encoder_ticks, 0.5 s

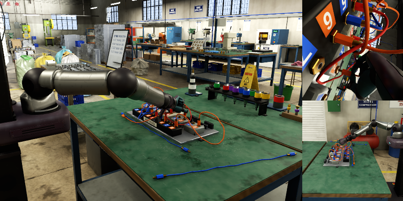R joints 52 86 66 84 -13 -8 -141, 760 -65 92, 85 -28 -44, 31 95 0, 0, tips 16 37 107, 19 53 108, 6 45 63, -10 43 56, -22 42 51. Torso joints 721. Base. Camera -92 -1014 510, 53 80 -27, 84 -55 0
2639,3028,2795,3003,1902,1957,446,0,16,37,107,19,53,108,6,45,63,-10,43,56,-22,42,51,721,0,0,2048

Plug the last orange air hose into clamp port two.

2612,2949,2728,2986,1987,2029,515,0,22,63,88,25,29,88,6,45,63,-10,43,56,-21,42,50,720,0,0,2048
